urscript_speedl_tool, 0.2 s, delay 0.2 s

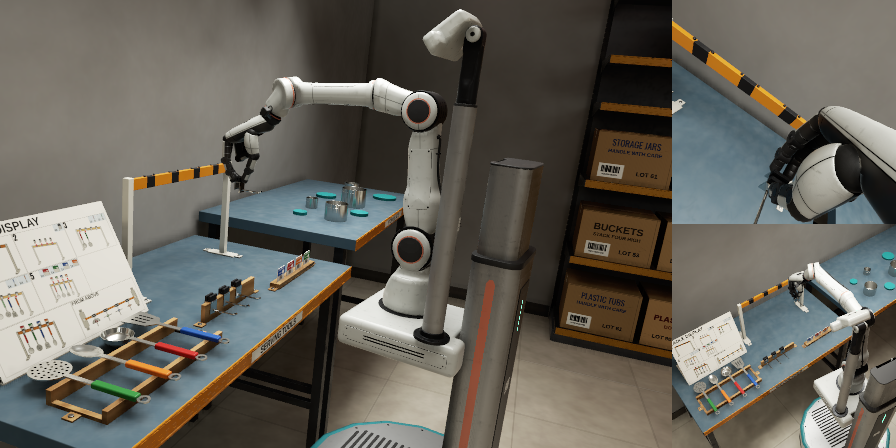R -264 283 1708, 1 100 0, -94 1 34, 11, tips 22 50 176, 34 81 178, 9 82 178, -14 61 80, -31 59 72. Base. Camera 595, 2 23 97, 100 -10 0

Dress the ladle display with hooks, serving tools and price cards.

speedl(in_tool([-0.135, 0.137, -0.128, 0.00, 0.00, 0.00]), a=5)
rq_move(255)
set_thumb([0.000, 0.000, 0.000])
set_index([0.000, 0.000, 0.000])
set_middle([0.000, 0.000, 0.000])
set_ring([0.000, 0.000, 0.000])
set_little([0.000, 0.000, 0.000])
set_base([0.000, 0.000, 0.00])
